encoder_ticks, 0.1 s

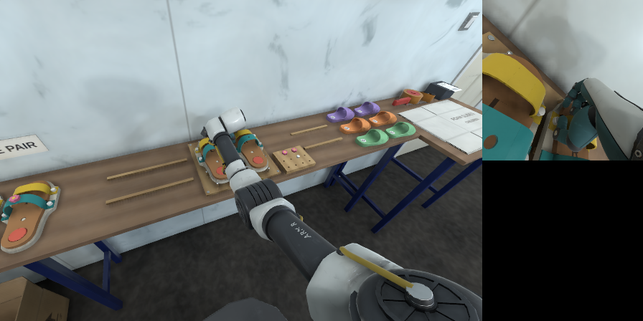R joints 56 7 46 -14 -55 5, 718 -368 32, 5 -27 -96, 98 -17 10, 8, tips 17 31 103, 18 64 108, 6 43 74, -10 40 66, -22 39 60. Torso joints 272. Base. Head -30 40. Camera 107 -42 583, 60 -38 -70, -49 -87 5
2690,2133,2568,1894,1418,2102,8,17,31,103,18,64,108,6,43,74,-10,40,66,-22,39,60,272,0,0,2048,1711,2503

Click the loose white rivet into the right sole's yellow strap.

2685,2132,2546,1888,1439,2110,13,20,25,110,18,64,108,6,43,74,-10,40,66,-21,40,59,271,0,0,2048,1712,2504
